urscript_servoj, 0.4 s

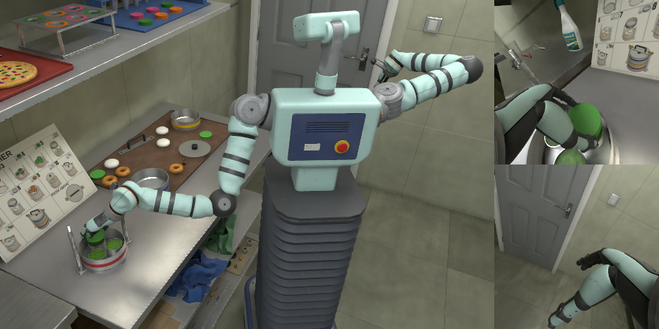R joints 103 103 -105 123 -133 63 -98, 456 -384 1169, 22 27 -94, 77 -63 0, 81, tips 13 -10 103, 18 89 104, 3 90 105. L joints -34 14 87 91 47 -73 70, -170 735 939, 33 25 -91, 62 -78 1, 37, tips 13 -6 104, 13 -73 106, 6 -38 53. Torso joints 359. Base. Camera -1141 364 1884, 81 -9 -57, -9 -100 4
servoj([1.7964, 1.7942, -1.8336, 2.1420, -2.3267, 1.1010, -1.7137]) # right
rq_move(0) # right
set_thumb([0.013, -0.010, 0.103]) # right
set_index([0.018, 0.089, 0.104]) # right
set_middle([0.003, 0.090, 0.105]) # right
servoj([-0.5890, 0.2409, 1.5238, 1.5915, 0.8235, -1.2707, 1.2168]) # left
rq_move(137) # left
set_thumb([0.013, -0.006, 0.104]) # left
set_index([0.013, -0.073, 0.106]) # left
set_middle([0.006, -0.038, 0.053]) # left
set_torso([0.359])
set_base([0.000, 0.000, 0.0000])

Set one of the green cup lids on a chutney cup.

servoj([-0.5764, 0.2329, 1.5141, 1.5724, 0.7894, -1.2238, 1.1981]) # left
rq_move(186) # left
set_thumb([0.014, -0.017, 0.105]) # left
set_index([0.014, -0.061, 0.105]) # left
set_base([0.000, 0.000, 0.0001])
